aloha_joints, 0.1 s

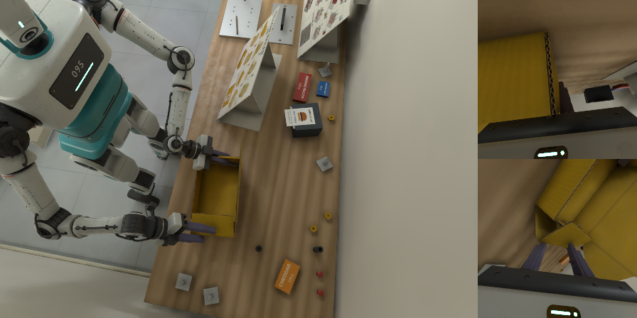R joints 11 35 -10 105 34 -62 67, 578 -296 860, 69 16 -70, 49 61 62, 55. L joints 58 2 -97 77 5 -85 104, 579 4 810, 79 20 -58, -24 97 0, 9. Torso joints 390. Base. Camera 738 -308 1815, -14 31 -94, 95 31 -4
[1.006, 0.043, -1.698, 1.341, 0.091, -1.486, 1.818, 0.07, 0.199, 0.609, -0.183, 1.838, 0.594, -1.089, 1.164, 0.43, 0.390, 0.000, 0.000, 0.000]

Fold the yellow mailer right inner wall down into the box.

[0.998, 0.031, -1.715, 1.326, 0.059, -1.492, 1.840, 0.06, 0.236, 0.610, -0.254, 1.894, 0.554, -1.140, 1.167, 0.43, 0.388, 0.000, 0.000, 0.000]
